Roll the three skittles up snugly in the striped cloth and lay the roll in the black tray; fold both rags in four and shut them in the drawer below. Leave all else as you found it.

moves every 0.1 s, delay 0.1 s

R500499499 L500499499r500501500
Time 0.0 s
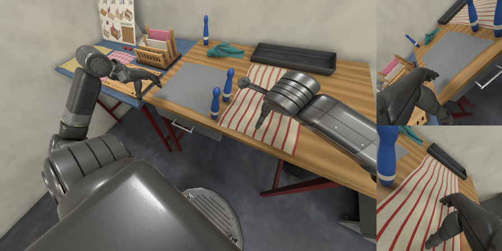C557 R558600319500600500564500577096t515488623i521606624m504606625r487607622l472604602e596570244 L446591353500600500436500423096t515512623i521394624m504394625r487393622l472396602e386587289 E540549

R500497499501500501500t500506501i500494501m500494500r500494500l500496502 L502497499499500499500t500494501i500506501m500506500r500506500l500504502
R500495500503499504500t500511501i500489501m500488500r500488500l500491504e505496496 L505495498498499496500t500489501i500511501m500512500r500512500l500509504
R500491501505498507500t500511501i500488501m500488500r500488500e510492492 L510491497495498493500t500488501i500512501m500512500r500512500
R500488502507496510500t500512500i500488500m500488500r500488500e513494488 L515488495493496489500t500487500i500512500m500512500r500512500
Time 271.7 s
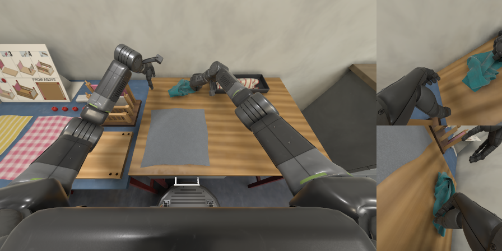C557 R511636403506591542401501513000t515541626i516554626m506543570r490540562l479539556e551577309 L451608389506600507506507400076t515499625i521407626m504407625r488407621l473405607e412590297 E500554

R505477491t501515495i503484494m500500497r500500497l500500498
R506473489t501511497i502487496m500500497l500500498
R506474487m500500497r499501499l500501499e528501497
R506479488m500501498
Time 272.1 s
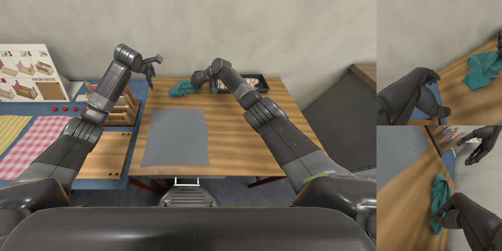C557 R513629401506591542401501513000t515540626i516554626m506543566r491540559l479539553e560580308 L451607389506600507506507400076t515499625i521407626m504407625r488407621l473405607e412590297 E500554

R505485491r499502500
R503490495m500501500l500501500
hold
hold
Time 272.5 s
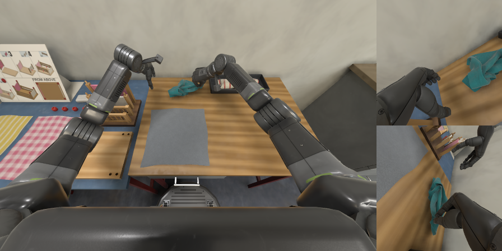C557 R514623397506591542401501513000t515540626i516554626m506544564r490541558l478541553e568580307 L451608389506600507506507400076t515499625i521407626m504407625r488407621l473405607e412590297 E500554

R500499498
hold
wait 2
R500492498500501501500
R499483497500502503500
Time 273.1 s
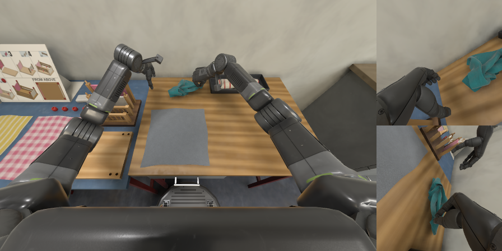C557 R515623397506591542401501513000t515540626i516554626m506545565r490541558l478541553e568580307 L451607389506600507506507400076t515499625i521407626m504407625r488407621l473405607e412590297 E500554

R498472496499504505500
R498464494499505507500
R499458494499506508500
R499454493499506509500
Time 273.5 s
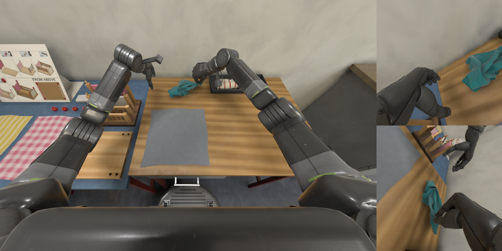C557 R514614396503591541402495517000t515540626i516554626m506545565r490541558l478541553e571579307 L451608389506600507506507400076t515499625i521407626m504407625r488407621l473405607e412590297 E500554

R499453493498506509500
R498453492498506509500
R499454492498506509500
R500453492499506510500
